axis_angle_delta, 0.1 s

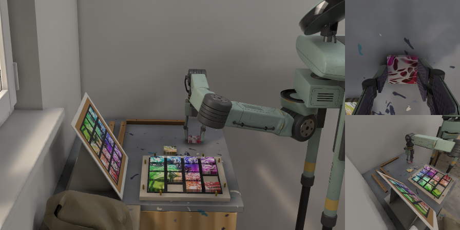R 574 -208 33, 0 0 -100, -100 4 0, 49. Base. Camera 707 1609 847, -2 -93 -37, -100 1 3

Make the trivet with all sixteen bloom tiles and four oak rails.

position: -0.1 1.4 2.4; rotation: 0.47 -0.53 0.71 0.7; gripper: 4.0
base: 0.0 0.0 0.0
